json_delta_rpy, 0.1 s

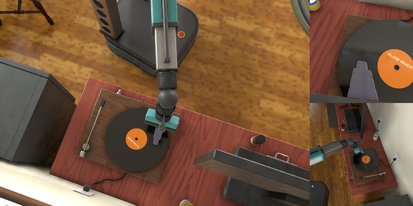R 465 -665 93, 14 -50 -86, -96 -27 0, 0. Camera 530 -790 1410, -12 20 -97, 84 54 1

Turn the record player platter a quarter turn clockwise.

{"arm": {"position": {"x": 0.2, "y": 1.2, "z": 8.2}, "grip": 0.31}}
